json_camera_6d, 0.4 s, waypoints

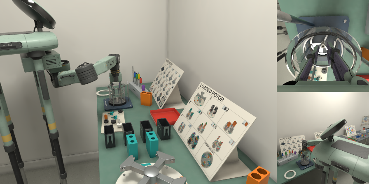R -156 6 1474, 3 93 36, 99 -9 14, 25. Base. Camera 624, -3 -93 -36
{"arm": {"position": [-0.156, 0.006, 1.474], "rotation": [-0.166, -0.354, 0.920, 0.986, -0.089, 0.143], "gripper": 0.025}, "base": [0.000, 0.000, 0.000]}

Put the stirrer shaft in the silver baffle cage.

{"arm": {"position": [-0.157, -0.068, 1.452], "rotation": [-0.188, -0.340, 0.921, 0.981, -0.102, 0.163], "gripper": 0.025}, "base": [0.000, 0.000, 0.000]}
